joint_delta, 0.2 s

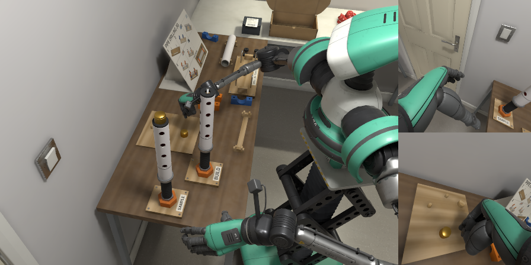R joints 26 61 -37 110 22 -87 87, 476 -377 132, 5 -3 -100, 64 -77 5, 0, tips 21 44 80, 18 45 124, 6 44 75, -10 40 66, -22 38 60. L joints 4 77 5 119 78 -47 65, 498 275 343, 23 -68 -70, -94 -34 2, 96, tips 15 12 123, 21 -106 124, 4 -106 125, -13 -107 122, -28 -104 102. Torso joints 343. Base. Camera 588 718 1114, -11 -70 -70, -99 14 1

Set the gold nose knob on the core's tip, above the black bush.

R519414478402459461551500t500501500i500501500m500500500r500500499l500500500 L496499506501501499500500 B500500500
